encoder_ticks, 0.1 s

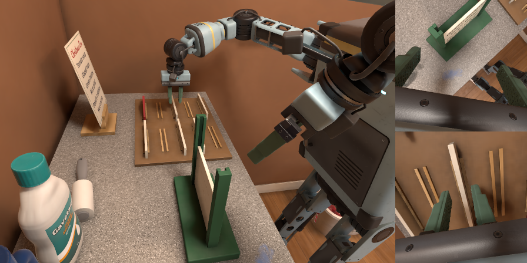R joints 116 64 -120 87 -82 75 111, 472 -463 81, -1 -1 -100, 100 -1 -1, 30. L joints -21 130 53 122 124 -56 3, 394 166 325, 27 -39 -88, -82 -58 1, 110. Torso joints 504. Base. Camera 604 456 550, -21 -80 -56, -98 21 7
3373,2772,679,3041,1113,2898,3313,30,1809,3523,2656,3431,3459,1411,2086,110,504,0,0,2048

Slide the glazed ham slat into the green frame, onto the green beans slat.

3345,2766,677,3032,1106,2870,3313,30,1809,3523,2656,3431,3459,1411,2086,110,504,0,0,2048
